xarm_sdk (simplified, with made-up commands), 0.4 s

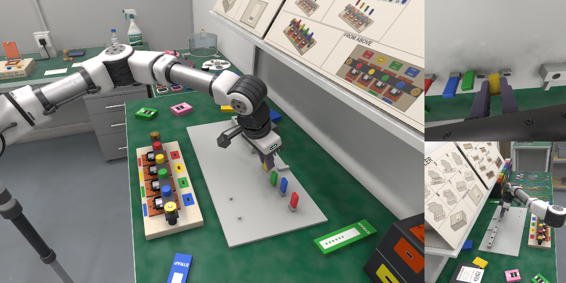R 886 -117 59, 34 5 -94, -16 99 -1, 17. Base. Camera 601 -566 506, 23 77 -59, 95 -30 -2
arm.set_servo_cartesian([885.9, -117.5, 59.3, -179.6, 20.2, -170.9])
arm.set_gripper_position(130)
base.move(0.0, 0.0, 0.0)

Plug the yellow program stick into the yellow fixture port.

arm.set_servo_cartesian([856.8, -105.4, 79.7, -174.6, 14.1, -148.3])
arm.set_gripper_position(87)
